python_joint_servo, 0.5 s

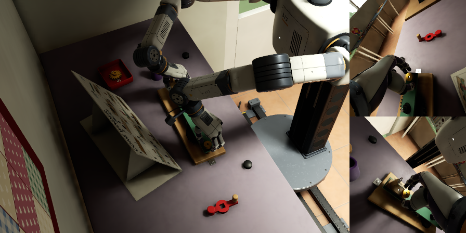R joints 93 24 -101 71 124 -102 -138, 525 -118 80, 4 14 -99, -100 -5 -5, 35, tips 15 22 124, 24 72 125, 6 72 126, -10 41 66, -21 39 59. L joints 116 6 -141 82 125 -90 173, 526 157 71, 1 0 -100, 53 -85 0, 35, tips 15 -22 124, 23 -72 126, 6 -72 125, -10 -40 66, -21 -39 59. Torso joints 613. Base. Camera 867 853 1252, -19 -57 -80, -92 39 -6
right.servo_j([1.618, 0.415, -1.761, 1.243, 2.171, -1.776, -2.408])
right.gripper.move(0.035)
right.move_thumb(0.015, 0.022, 0.124)
right.move_index(0.024, 0.072, 0.125)
right.move_middle(0.006, 0.072, 0.126)
right.move_ring(-0.010, 0.041, 0.066)
right.move_little(-0.021, 0.039, 0.059)
left.servo_j([2.020, 0.111, -2.457, 1.424, 2.185, -1.566, 3.018])
left.gripper.move(0.035)
left.move_thumb(0.015, -0.022, 0.124)
left.move_index(0.023, -0.072, 0.126)
left.move_middle(0.006, -0.072, 0.125)
left.move_ring(-0.010, -0.040, 0.066)
left.move_little(-0.021, -0.039, 0.059)
torso.move(0.613)
base.move(0.000, 0.000, 0.000)

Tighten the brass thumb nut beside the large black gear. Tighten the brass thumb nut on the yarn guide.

right.servo_j([1.619, 0.419, -1.760, 1.250, 2.170, -1.772, -2.405])
right.gripper.move(0.025)
right.move_thumb(0.015, 0.026, 0.124)
right.move_index(0.024, 0.068, 0.125)
right.move_middle(0.006, 0.066, 0.126)
left.servo_j([2.018, 0.111, -2.455, 1.425, 2.183, -1.567, 3.016])
left.gripper.move(0.024)
left.move_thumb(0.015, -0.027, 0.124)
left.move_index(0.023, -0.065, 0.126)
left.move_middle(0.006, -0.067, 0.125)
